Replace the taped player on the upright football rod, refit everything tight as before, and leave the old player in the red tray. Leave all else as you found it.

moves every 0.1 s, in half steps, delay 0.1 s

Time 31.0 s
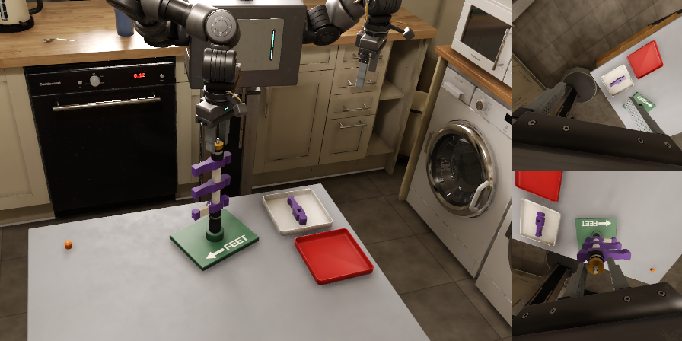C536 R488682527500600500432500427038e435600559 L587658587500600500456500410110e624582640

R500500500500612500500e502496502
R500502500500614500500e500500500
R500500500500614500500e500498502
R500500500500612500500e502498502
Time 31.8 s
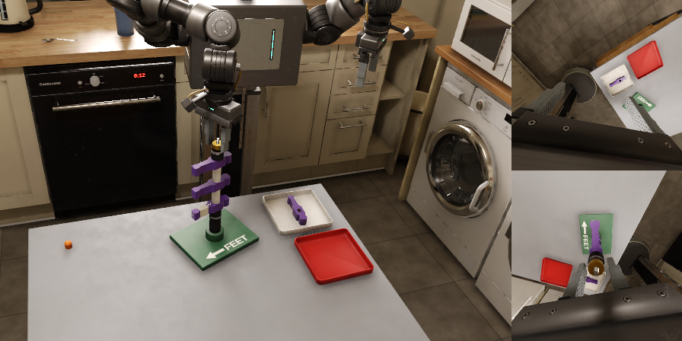C536 R488682527500600500427500569038e435600559 L587658587500600500456500410110e624582640

R500500502500612500500e500498502
R500498500500612500500e500498502
R500500502500612500500e500500500
R500502500500612500500
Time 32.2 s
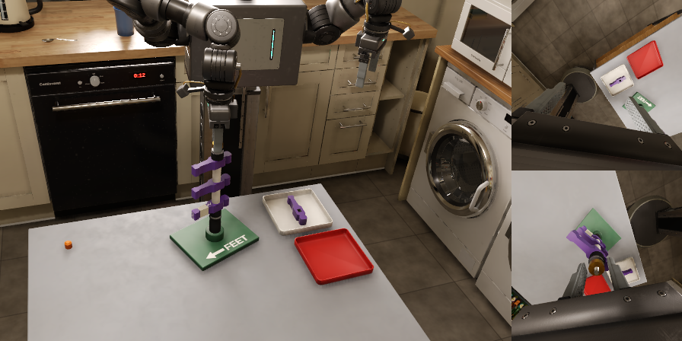C536 R488682527500600500497500600038e435599559 L587658587500600500456500410110e624582640

R500500500500612500500e500498502
R500500500500612498500
R500498500500604498500e499494504
R500500500500588500500e501494504
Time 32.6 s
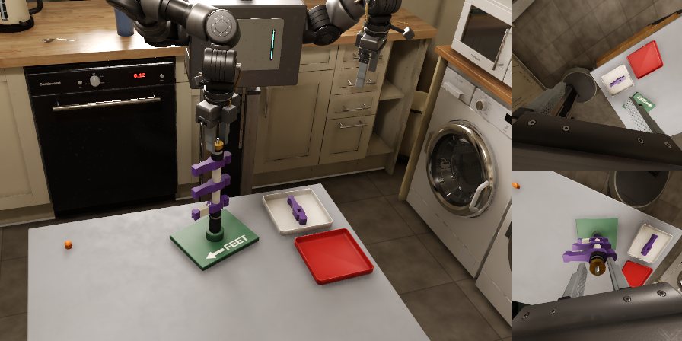C536 R488682527500600500568500573038e435600559 L587658587500600500456500410110e624582640

R498498500500558500500
R500500502500528500500
hold
hold
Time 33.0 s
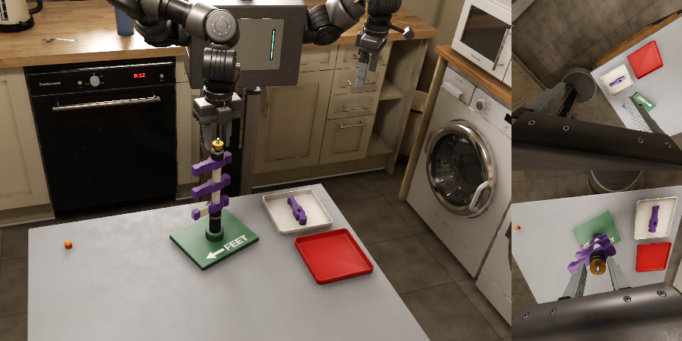C536 R488682527500600500590500545038e435599559 L587658587500600500456500410110e624582640

R500500500500498500462
hold
hold
hold
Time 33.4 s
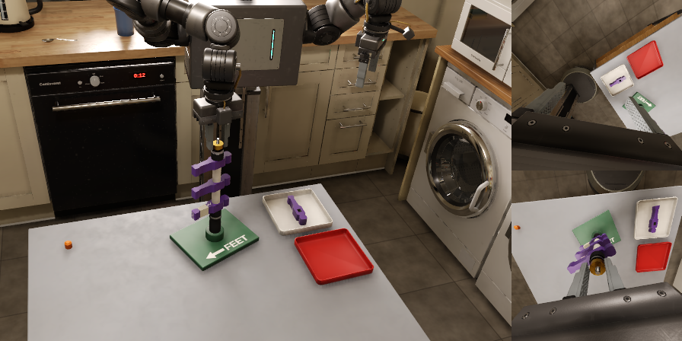C536 R488682527500600500589500545025e435600559 L587658587500600500456500410110e624582640

hold
hold
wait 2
R496496499500486500500
R496494499500466500500
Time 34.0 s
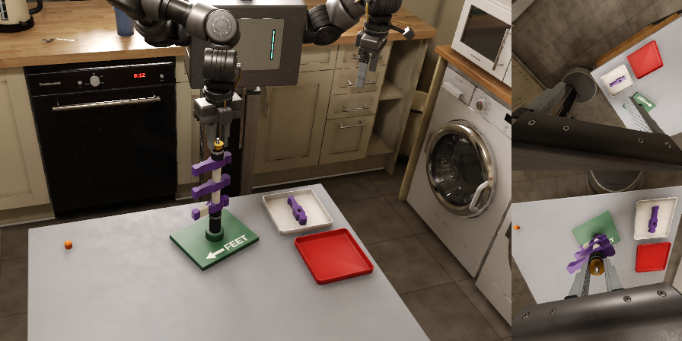C536 R488682527500600500589500545025e435600559 L588658587500600500456500410110e624582640

R496494499500432500500e506482511
R496494499500406500500
R498494500500390500500
R498494500500388500500e511476516
